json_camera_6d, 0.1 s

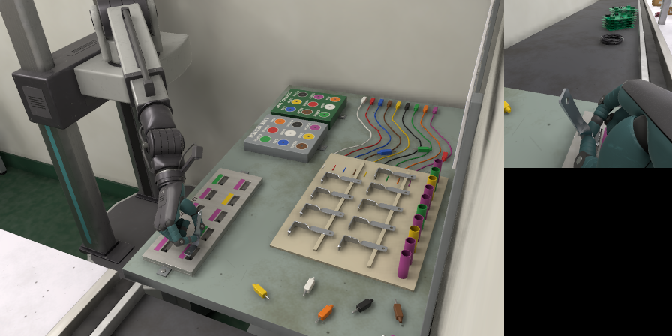R -113 157 987, 61 77 18, -47 54 -70, 0, tips 18 41 103, 21 52 102, 7 33 70, -8 29 64, -17 31 56. Base. Camera 1517, -7 -82 -57
{"arm": {"position": [-0.113, 0.157, 0.987], "rotation": [0.638, -0.341, -0.690, -0.471, 0.536, -0.701], "gripper": 0.000, "thumb": [0.018, 0.041, 0.103], "index": [0.021, 0.052, 0.102], "middle": [0.007, 0.033, 0.070], "ring": [-0.008, 0.029, 0.064], "little": [-0.017, 0.031, 0.056]}, "base": [0.000, 0.000, 0.000]}

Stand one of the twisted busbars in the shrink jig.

{"arm": {"position": [-0.114, 0.160, 0.990], "rotation": [0.642, -0.324, -0.695, -0.478, 0.540, -0.693], "gripper": 0.000, "thumb": [0.021, 0.052, 0.095], "index": [0.022, 0.044, 0.096], "middle": [0.007, 0.032, 0.071], "ring": [-0.008, 0.029, 0.063], "little": [-0.016, 0.031, 0.057]}, "base": [0.000, 0.000, 0.000]}
